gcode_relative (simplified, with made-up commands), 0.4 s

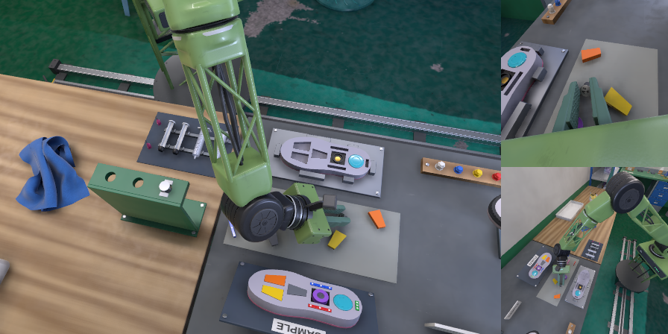R 978 26 15, 26 77 -58, 97 -23 12, 18. Base. Camera 1100 -223 723, -41 15 -90, 45 89 -5

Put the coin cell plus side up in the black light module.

G91 G1 X0.3 Y0.0 Z3.8 A0.0 B0.0 C0.0 S10.5
